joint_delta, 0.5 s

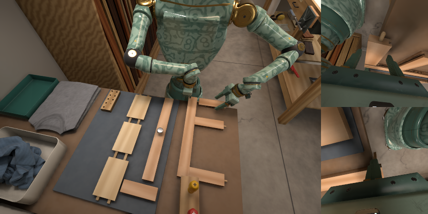R joints 77 4 -101 100 97 -99 39, 337 46 816, 0 -1 -100, -100 -2 0, 0. L joints 17 67 -38 123 100 -67 -33, 338 221 828, 3 -56 -83, 100 5 1, 72. Torso joints 316. Base. Camera 968 73 1569, -57 -17 -80, -25 97 -3

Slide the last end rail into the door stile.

L552633540525639395517460 B500500500
